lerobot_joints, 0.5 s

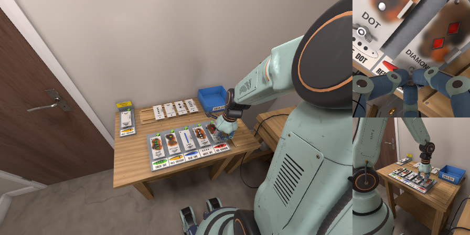R joints 20 9 127 5 35 54, 326 -123 54, 0 0 -100, 21 -98 0, 7, tips 0 -12 146, 9 5 146, -11 6 147. Torso joints 240. Base. Head -16 50. Camera 49 189 621, 62 -18 -77, -28 -96 0
{"j1.pos": 19.6, "j2.pos": 8.7, "j3.pos": 127.3, "j4.pos": 5.0, "j5.pos": 35.1, "j6.pos": 54.4, "grip.pos": 5, "thumb_x.pos": 0.0, "thumb_y.pos": -11.6, "thumb_z.pos": 146.0, "index_x.pos": 9.4, "index_y.pos": 4.6, "index_z.pos": 145.8, "middle_x.pos": -11.4, "middle_y.pos": 5.5, "middle_z.pos": 146.8, "t1.pos": 240.0, "forward.pos": 0.0, "left.pos": 0.0, "turn_left.pos": 0.0, "pan.pos": -16.0, "tilt.pos": 50.0}

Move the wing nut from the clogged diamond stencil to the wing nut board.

{"j1.pos": 21.9, "j2.pos": 8.4, "j3.pos": 125.1, "j4.pos": 5.3, "j5.pos": 37.7, "j6.pos": 47.5, "grip.pos": 0, "thumb_x.pos": 0.0, "thumb_y.pos": -7.2, "thumb_z.pos": 143.6, "index_x.pos": -0.5, "index_y.pos": 4.6, "index_z.pos": 141.7, "middle_x.pos": 1.5, "middle_y.pos": -1.4, "middle_z.pos": 138.8, "t1.pos": 240.0, "forward.pos": -0.1, "left.pos": 0.1, "turn_left.pos": 0.0, "pan.pos": -16.1, "tilt.pos": 49.9}
